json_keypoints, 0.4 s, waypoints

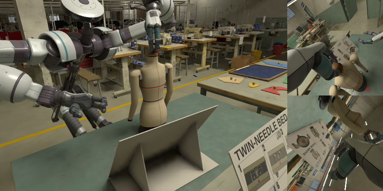R 601 -421 264, 91 -42 3, 42 91 0, 71, tips 22 12 153, 30 103 154, 6 103 154. L 659 -56 457, 1 0 -100, -65 76 0, 23, tips 22 -35 153, 31 -80 154, 6 -78 153. Base. Camera 1141 -865 593, -52 77 -38, 84 54 -3
{"right": {"points": [491.6, -371.2, 260.1, 581.7, -462.4, 264.0, 619.5, -380.0, 264.0], "thumb": [21.7, 12.2, 153.1], "index": [29.6, 103.3, 154.2], "middle": [6.0, 103.3, 154.3]}, "left": {"points": [658.1, -56.6, 577.1, 644.8, -39.5, 457.1, 673.1, -72.4, 457.1], "thumb": [21.6, -35.2, 152.8], "index": [30.7, -80.1, 154.5], "middle": [5.6, -77.9, 153.4]}, "base": [0.0, 0.0, 0.000]}

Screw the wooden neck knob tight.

{"right": {"points": [491.7, -371.7, 260.0, 581.8, -462.9, 264.0, 619.6, -380.6, 264.0], "thumb": [21.9, 12.1, 153.1], "index": [29.5, 103.5, 154.2], "middle": [6.0, 103.5, 154.3]}, "left": {"points": [659.6, -55.3, 577.2, 660.0, -40.7, 457.2, 659.5, -69.0, 457.1], "thumb": [23.7, -54.1, 147.8], "index": [29.8, -66.2, 150.5], "middle": [5.7, -74.0, 151.4]}, "base": [0.0, 0.1, 0.000]}
